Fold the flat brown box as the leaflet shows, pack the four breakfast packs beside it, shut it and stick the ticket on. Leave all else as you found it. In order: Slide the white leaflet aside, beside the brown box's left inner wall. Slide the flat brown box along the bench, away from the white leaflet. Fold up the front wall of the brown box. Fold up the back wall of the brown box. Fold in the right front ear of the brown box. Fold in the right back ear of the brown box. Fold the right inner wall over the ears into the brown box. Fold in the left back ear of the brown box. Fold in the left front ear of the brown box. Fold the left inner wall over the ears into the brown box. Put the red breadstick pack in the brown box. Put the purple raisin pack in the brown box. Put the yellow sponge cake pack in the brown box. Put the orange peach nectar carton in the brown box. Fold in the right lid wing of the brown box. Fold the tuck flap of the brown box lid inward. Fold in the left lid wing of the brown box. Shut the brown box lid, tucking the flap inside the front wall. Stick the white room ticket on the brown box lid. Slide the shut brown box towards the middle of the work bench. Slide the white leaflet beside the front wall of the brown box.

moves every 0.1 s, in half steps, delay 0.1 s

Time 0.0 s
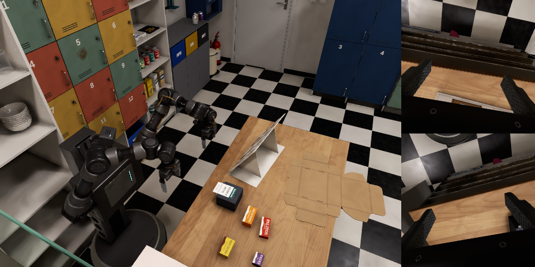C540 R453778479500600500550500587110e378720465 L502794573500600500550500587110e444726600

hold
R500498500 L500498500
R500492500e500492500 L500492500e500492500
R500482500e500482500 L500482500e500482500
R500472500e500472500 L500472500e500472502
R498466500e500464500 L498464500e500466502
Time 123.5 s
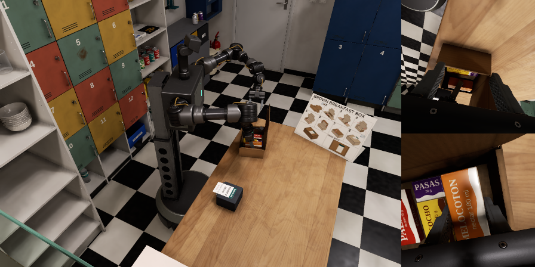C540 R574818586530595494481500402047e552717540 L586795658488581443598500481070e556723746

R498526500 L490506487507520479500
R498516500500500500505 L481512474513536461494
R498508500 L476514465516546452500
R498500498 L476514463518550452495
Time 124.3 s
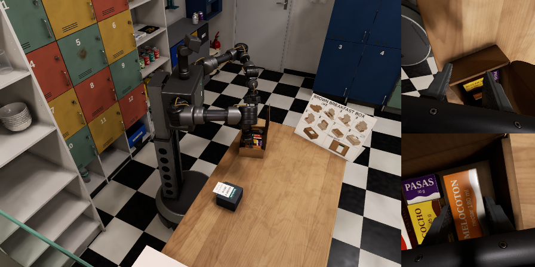C540 R574819586530595494481500402052e552716540 L579800648508593463563467430050e568718729

R500414500 L493512459531554463500
R497428494500500502497 L493514457533554464495
R490452465 L483512460534554466500
R480472433500500500500 L472512464536556470495
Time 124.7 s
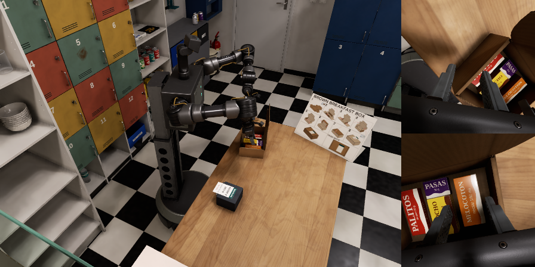C540 R574803585530595494481500402052e549704536 L578803639521595478523474406040e576712705

R474484414500500500497 L461512471538556472500e510470346
R472484410 L457516475537552474496e497460337
R472484412500500500497 L469538486524532483500e496494379
R475486419504502500500 L488560497511512493492e505540444
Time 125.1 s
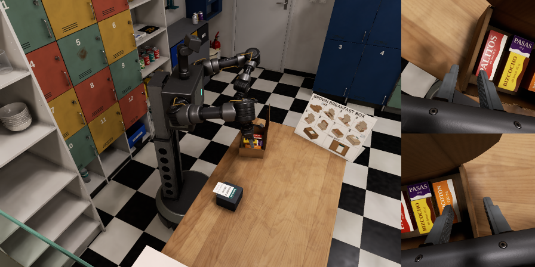C540 R569799568530595494481500402044e542701519 L570806633534594493483498402031e577707676

R501492444522518501500 L499564506e508558483
R526500469542536501500 L503550506500498502478e506542499
R537504476554546504500 L502528500e504524502
R535504474557548509500
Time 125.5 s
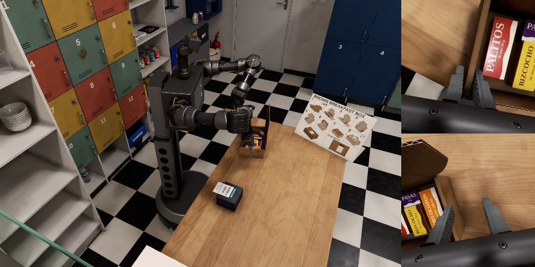C540 R570798558530595508466519408044e530707497 L570817634534594494481500402010e579716674

R537504474559548511500 L498508500
R539502478559546515500
R539500478556544519500e449546452
R537500478556544523500
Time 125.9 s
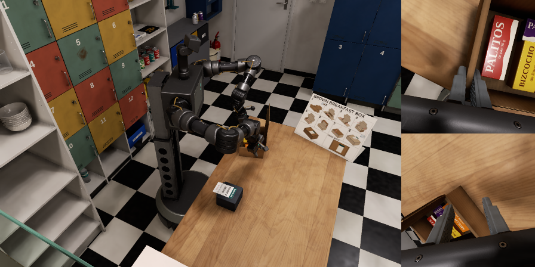C540 R578799553528589536436545438044e518718483 L570817634534594494481501402009e579716675

R537500478555540527500
R539498478557538529497
R539500478555536533500
R541500481556536537504
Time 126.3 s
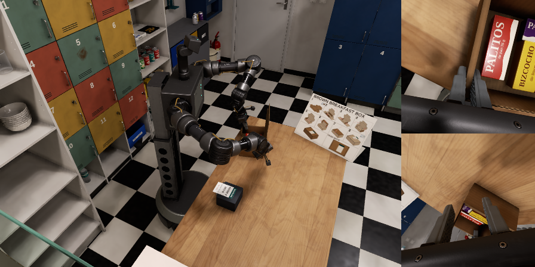C540 R586798548525575561414546479041e514728478 L570817634534594494481501402009e579716675

R544500489554532539500
R545500495554528541515
R546500501553524545500
R545504509549522544500
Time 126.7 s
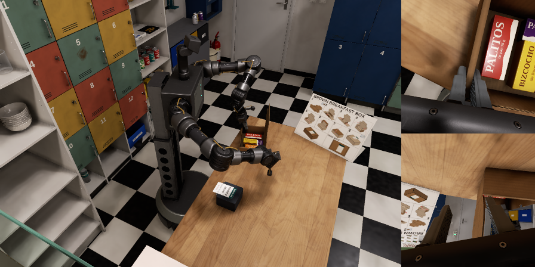C540 R594798546522555581403520512056e517740482 L570817634534594494481501402009e579716675

R540512537533514528500
R529520560
R511518560502506500500
R495512544500510500500
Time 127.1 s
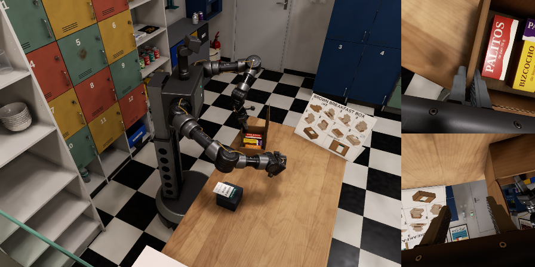C540 R601801552520542589402500522056e522747488 L570817634534594494481501402009e579716675

R491504521500510500500
hold
hold
hold
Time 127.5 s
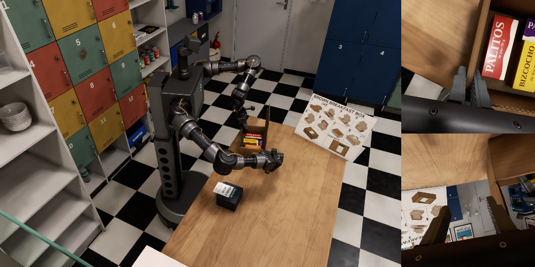C540 R600802558525542587404500527056e520751487 L570817634534594494481501402009e579716675

hold
R478502495498518500500e453506468
R457502493498536500500e412518443
R443500501500534500500e414520447
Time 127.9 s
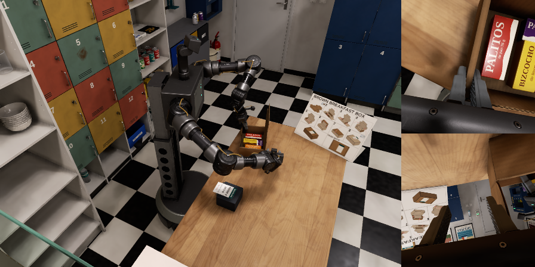C540 R598802558531543585406500535056e512752481 L570817634534594494481500402009e579716675

R450498518e447514472
R465498538502490500500e494502497
R477500554502472500500
R486498565502462500500
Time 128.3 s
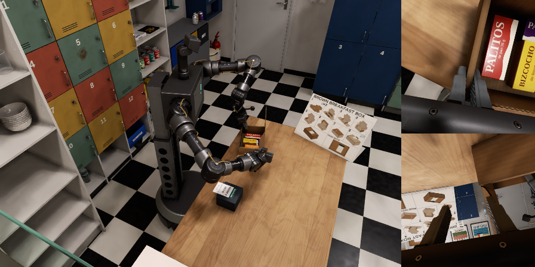C540 R589802560539543582410500543056e506754478 L570817634534594494481501402009e579716675

R492498568500464500500
R500498564500472500500
R509498557500484500482
R516500548
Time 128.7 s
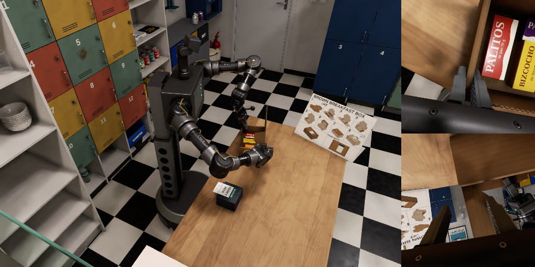C540 R587802574519542589402500520056e518753486 L570817634534594494481501402009e579716674

R522502539500498500460
R519502526
R514502518500500500477
R507500509
